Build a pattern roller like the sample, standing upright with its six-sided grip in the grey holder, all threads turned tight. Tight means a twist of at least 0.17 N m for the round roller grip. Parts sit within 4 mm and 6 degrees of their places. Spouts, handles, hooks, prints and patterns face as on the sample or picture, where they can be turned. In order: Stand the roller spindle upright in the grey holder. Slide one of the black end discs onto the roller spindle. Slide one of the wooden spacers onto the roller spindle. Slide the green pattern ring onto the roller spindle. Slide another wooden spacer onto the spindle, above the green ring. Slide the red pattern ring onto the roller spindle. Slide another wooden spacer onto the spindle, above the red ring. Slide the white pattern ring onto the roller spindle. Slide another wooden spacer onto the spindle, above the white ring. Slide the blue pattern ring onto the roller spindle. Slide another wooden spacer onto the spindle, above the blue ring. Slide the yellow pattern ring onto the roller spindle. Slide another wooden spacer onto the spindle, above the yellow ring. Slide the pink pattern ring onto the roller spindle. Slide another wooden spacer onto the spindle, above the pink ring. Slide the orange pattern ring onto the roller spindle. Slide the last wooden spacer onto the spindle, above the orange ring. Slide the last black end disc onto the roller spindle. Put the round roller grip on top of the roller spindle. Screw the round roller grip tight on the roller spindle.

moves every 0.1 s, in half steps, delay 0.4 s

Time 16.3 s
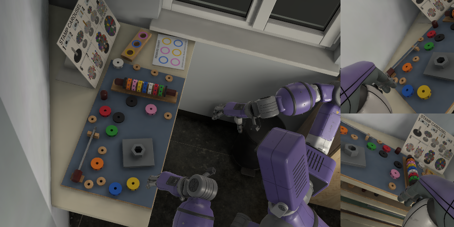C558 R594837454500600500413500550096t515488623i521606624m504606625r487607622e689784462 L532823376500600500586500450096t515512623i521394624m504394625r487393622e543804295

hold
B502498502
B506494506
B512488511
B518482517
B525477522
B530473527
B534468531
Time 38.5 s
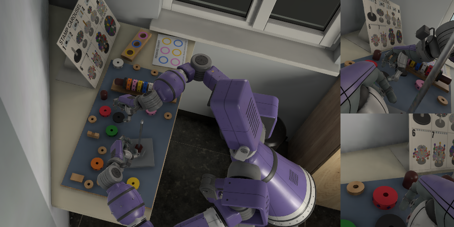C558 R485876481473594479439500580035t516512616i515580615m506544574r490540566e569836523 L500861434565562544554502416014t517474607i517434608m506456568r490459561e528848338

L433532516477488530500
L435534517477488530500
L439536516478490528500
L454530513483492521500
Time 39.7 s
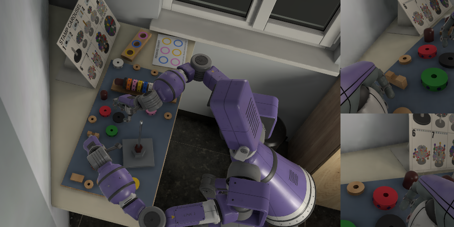C558 R485876481473594479439500580037t515511613i515583614m506544574r490540567e569836523 L469876438525594523567500426026t516482607i516425608m506456574r490460566e521840353

R491524492
R495524497t500503496i500497496
R498520498t501505494i501495493
R500514500t501505495i501495494
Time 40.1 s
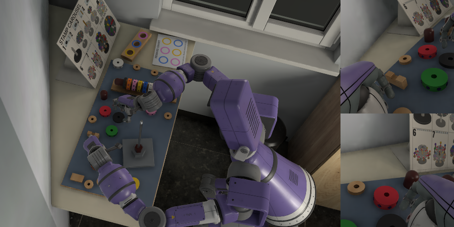C558 R484878480473594479439500580037t515511613i515583614m506544574r490540567e568837522 L469876438525594523567500426026t516482607i516425608m506456574r490460566e521840353

Rt501504497i501496497
Rt500501500i500498501r500500499
R500502500t499503500i500496501m500500498r500500498
Rm500500497r500500497
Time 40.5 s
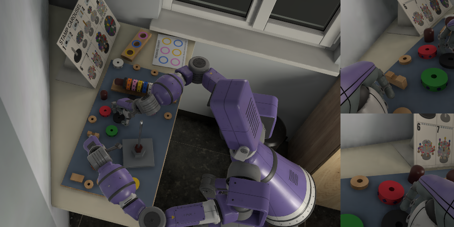C558 R483881479473594479439500580031t516515608i516579608m506544574r490540567e567839521 L469876439525594523567500426026t516482607i516425608m506456574r490460566e521840353

Rt500505499i501495498m500500497r500500497
Rm500500497r500500497
R500500500
R500488498m500500497r500501498
R502470498
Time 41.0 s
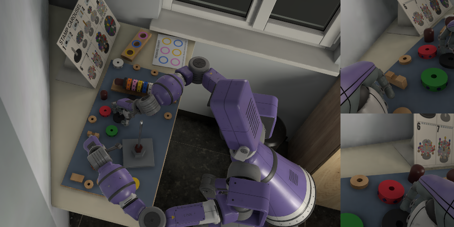C558 R483881480473594479439500580030t516516607i516578608m506544571r490540563e568839521 L469876438525594523567500426026t516482607i516425608m506456574r490460566e521840353

R506444491500494502500e501472504
R512424484500484500500e506460509
R518410475500476500500e508456510
R523404470500470500500e509458508
R526400467500468500500e510456508
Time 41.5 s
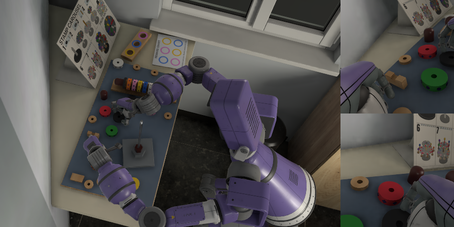C558 R484878479473594479439500579030t516516607i516578608m506544568r490541561e568836521 L469876439525594523567500426026t516482607i516425608m506456574r490460566e521840353

R526402465500466500500
R526400465500466500500
R526400465500466500500
R526400465500466500500
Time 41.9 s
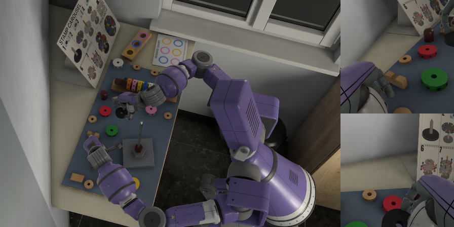C558 R488857473477594474424500566030t516516607i516578608m506544568r490541561e569827523 L469876439525594523567500426026t516482607i516425608m506456574r490460566e521839353

R526402465500468498500e498452491
R526400465500468498500
R524400464500468500500
R526408463498466500500
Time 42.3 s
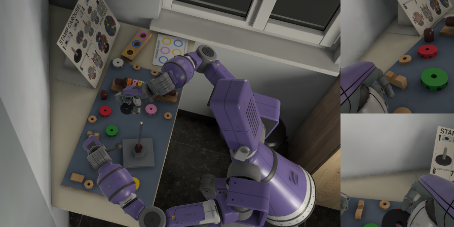C558 R494839466483594470412499548030t516516607i516578608m506544568r490541561e570819523 L469876439525594523567500426026t516482607i516425608m506456574r490460566e521839353

R527422461498470500500
R532446456500478500500
R535470450500488500500
R532492454e496482489
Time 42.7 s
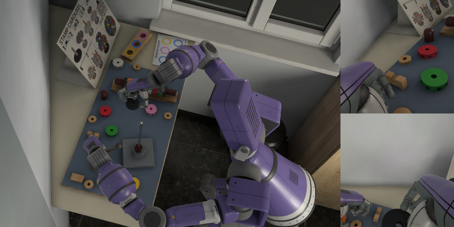C558 R499819459490594468404499527030t516516607i516578608m506544568r490541561e568810520 L469876438525594523567500426026t516482607i516425608m506456574r490460566e521839353

R526502467
R514504483500500500500
hold
R500500500
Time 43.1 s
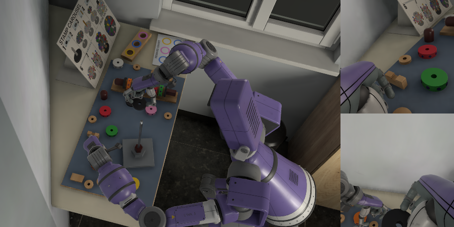C558 R506809450495594466401500514030t516516607i516578608m506544568r490541561e566806516 L469876438525594523567500426026t516482607i516425608m506456574r490460566e521839353

hold
R500500498
R497500487
R495500474
R492500461
R493502456
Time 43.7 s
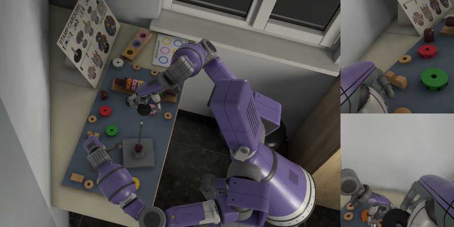C558 R509810446495594466401500514030t516516607i516578608m506544568r490541561e566805516 L469876438525594523567500426026t516482607i516425608m506456574r490460566e521839353

R493506464
R496510479
R498508491
R500504498
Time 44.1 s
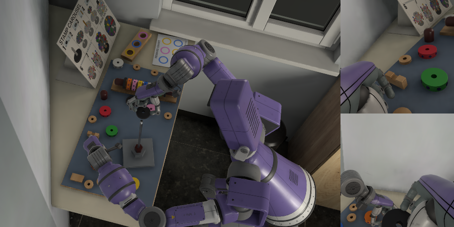C558 R508810441495594466401500514030t516516607i516578608m506544568r490541561e563803511 L469876438525594523567500426026t516482607i516425608m506456574r490460566e521839353

hold
hold
R500500500
R500504500
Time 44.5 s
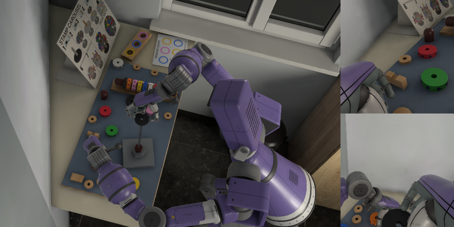C558 R507811437495594466401500514030t516516607i516578608m506544568r490541561e561804510 L469876439525594523567500426026t516482607i516425608m506456574r490460566e521839353

R500508500
R500510500
R500510500
R500512500
R500512500
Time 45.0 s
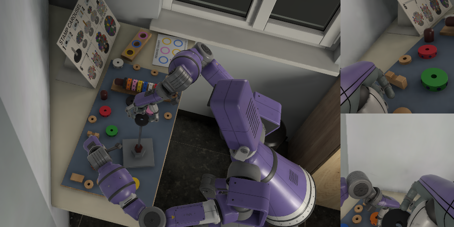C558 R507812437495594466401500514030t516516607i516578608m506544568r490541561e561804510 L469876438525594523567500426026t516482607i516425608m506456574r490460566e521839353

R500512500
R500512500
R500512500
R500510500
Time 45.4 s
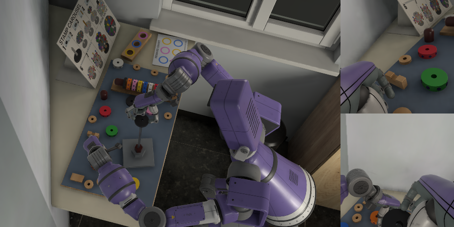C558 R507814437495594466401500514030t516516607i516578608m506544568r490541561e561805511 L469876438525594523567500426026t516482607i516425608m506456574r490460566e521839353

R500510500
R500512500
hold
hold
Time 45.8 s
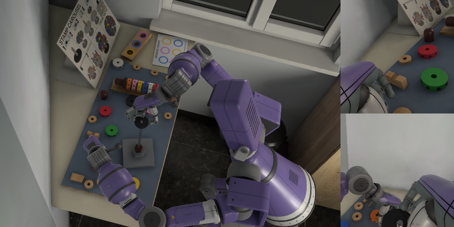C558 R507817437495594466401500514030t516516607i516578608m506544568r490541561e561807511 L469876438525594523567500426026t516482607i516425608m506456574r490460566e521839353

hold
R500516500
R500538500e502516509
R500570500e504534517
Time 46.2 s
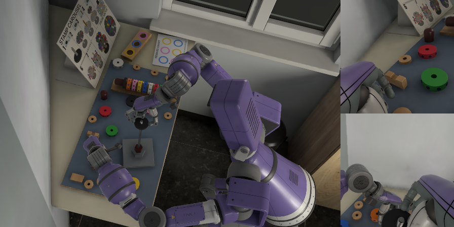C558 R507818437495594466401500514030t516516607i516578608m506544568r490541561e561808512 L469876438525594523567500426026t516482607i516425608m506456574r490460566e521839353

R500588500e506544520 Le500502500
R500606500e504556519
R500604500e506552518
R500608500
R500602500
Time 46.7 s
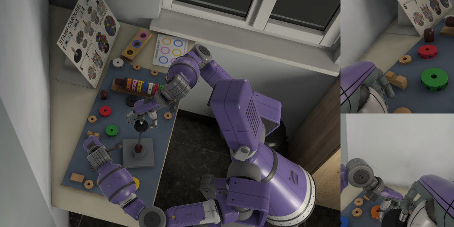C558 R507828437495594466401500514030t516516607i516578608m506544568r490541561e562814515 L469876439525594523567500426026t516482607i516425608m506456574r490460566e521840353

R500600500
R500588500
R500562500
R500534500t500503499i500497499
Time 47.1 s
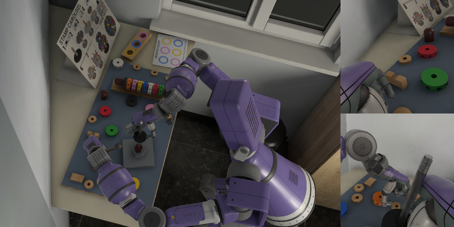C558 R507849437495594466401500514030t516516607i516578608m506544568r490541561e563825518 L469876438525594523567500426026t516482607i516425608m506456574r490460566e521840353

R500514500t500501500i500499500
Rt500499501i500500501
R500498502t500498502i500501502
Rt500498504i500502504
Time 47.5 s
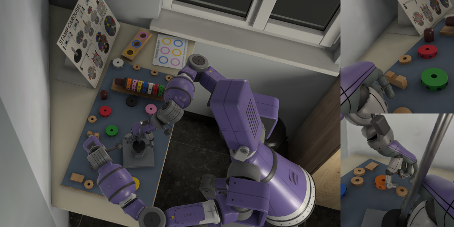C558 R507865436495594466401500514030t516516607i516578608m506544568r490541561e564833518 L469876439525594523567500426026t516482607i516425608m506456574r490460566e521840353

Rt499498504i499503505
Rt499496507i499504507m500500501r500500501
Rt499496505m500500503r500499503
R500500502i500502503m500500504r500499504
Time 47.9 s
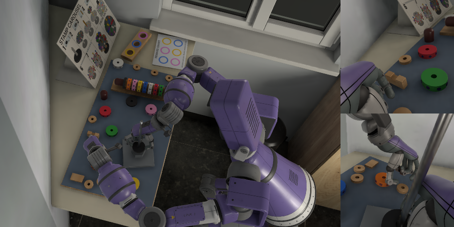C558 R507866437495594466401500514032t516515609i516579609m506544568r490541561e564834519 L469876438525594523567500426026t516482607i516425608m506456574r490460566e521840353

R503494513t500498501m500500504e510490508
R505488532t500502496i500498495m500500503r500500503e524486522
R510480557t500505492i500495493m500500502e545484538
R513476583500498498500t500505492i500495492r500500501
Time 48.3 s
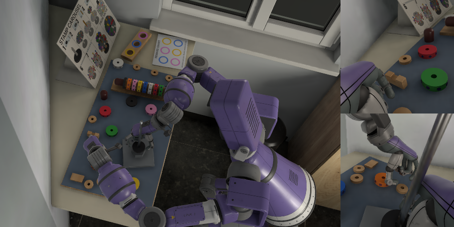C558 R507866437495594466401500514039t515510616i515584617m506544571r490540564e564833519 L469876439525594523567500426026t516482607i516425608m506456574r490460566e521840353

R522478597500496500500t501504495i501496495
R531488603500494500500t501503497i501496497
R537498604t500502499i500499500
R535500604500496498500t500505499i500496499m500500498r500500498
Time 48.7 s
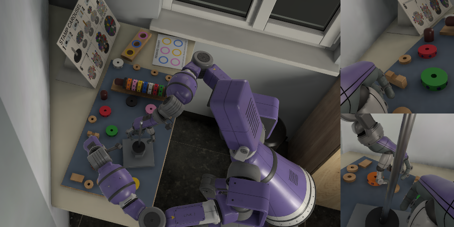C558 R509861450495594466401500513032t515515609i515579609m506543574r490540566e573831526 L469876438525594523567500426026t516482607i516425608m506456574r490460566e521840353

R535500604500496498500t500501500i500499500m500500501r500500499
R535500604500494500500m500500501r500500501e605490525
R537500606500494500500r500500501e604486518
R537500606 Le500494500
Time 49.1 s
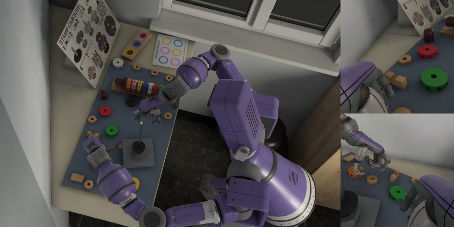C558 R515861469496594466401500510027t516518607i516576608m506544574r490540566e594831536 L469876439525594523567500426026t516482607i516425608m506456574r490460566e521840353

R537500606500496500500
R537500604500494500500
R537500606500494498500
R537500606500494498500
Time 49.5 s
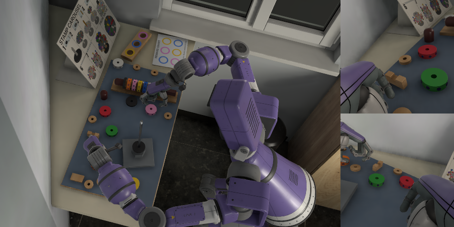C558 R523861490497594466400500507026t516518607i516575608m506544574r490540566e614829540 L469876439525594523567500426026t516482607i516425608m506456574r490460566e521840353

R535500604
R537502606502494500500
R535508604502494500500
R534520597500494500500
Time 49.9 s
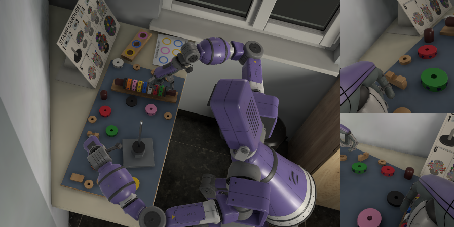C558 R530861512499594465400500503027t516518607i516575608m506544574r490540566e628827540 L469876439525594523567500426026t516482607i516425608m506456574r490460566e521839353

R525548575500494498500
R518572551
R509572526502496500500
R505550513
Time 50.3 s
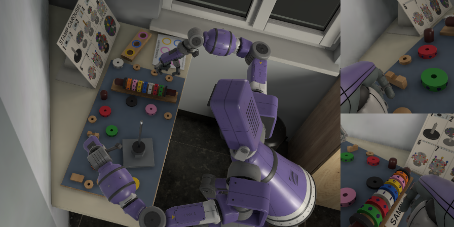C558 R537862533500594465400500499027t516518607i516575608m506544574r490540566e634826539 L469876439525594523567500426026t516482607i516425608m506456574r490460566e521839353

R501524504
hold
hold
hold
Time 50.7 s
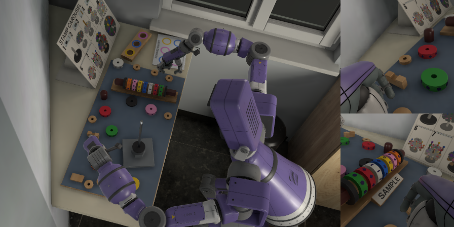C558 R540875540501594466400500496027t516518607i516575608m506544574r490540566e634827539 L469876439525594523567500426026t516482607i516425608m506456574r490460566e521839353

R501512494
R504524489
R504532489
R503528495t501503500i501497500
R500518498t501505500i501495500
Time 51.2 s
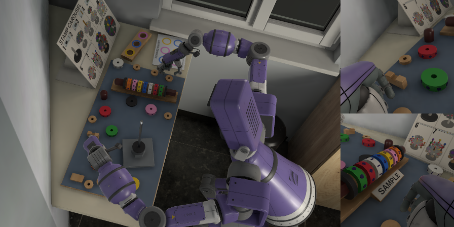C558 R540876540501594466400500497027t516518607i516575608m506544574r490540566e634827539 L469876438525594523567500426026t516482607i516425608m506456574r490460566e521839353

Ri501495500
Ri500495500
Ri500495500
Rt499499499i500498499
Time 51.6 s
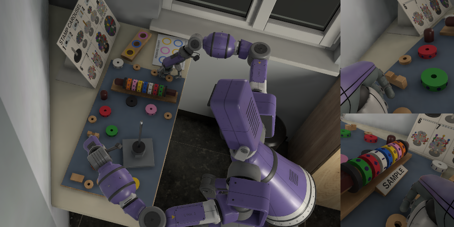C558 R540882539501594466400500497025t516519607i517574608m506544574r490540566e634827539 L469876439525594523567500426026t516482607i516425608m506456574r490460566e521839353

Rt500503498i501496498m500500497r500500498
Rt500507497i501493496r500500497
Rt501508498m500500497r500500497
Rt501509498i502490497m500500497r500500497
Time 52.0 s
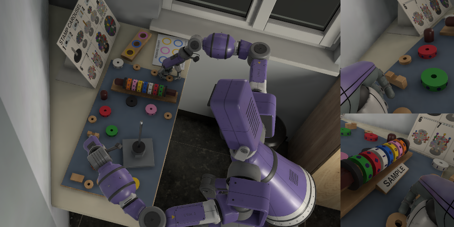C558 R540882538501594466400500497020t517522607i517569608m506544574r490540566e634827539 L469876439525594523567500426026t516482607i516425608m506456574r490460566e521839353

Rm500500497r500500497
R500498500m500500497r500500497
R500486498t500509497m500500497r500500497
R497468493
